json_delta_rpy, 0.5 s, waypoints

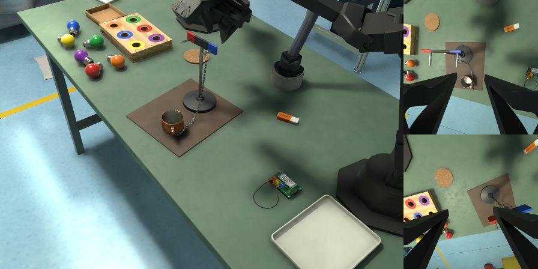R 257 -105 284, 5 -3 -100, 1 100 -3, 66. L 319 83 282, -10 -20 -97, -31 94 -17, 41. Camera 697 737 707, -34 -63 -70, -90 44 3

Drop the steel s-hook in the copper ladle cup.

{"right": {"rotation": {"roll": 0.1, "pitch": 0.0, "yaw": 0.0}}, "left": {"position": {"x": 5.9, "y": -35.7, "z": -16.7}, "rotation": {"roll": -0.6, "pitch": 0.3, "yaw": 0.6}}}
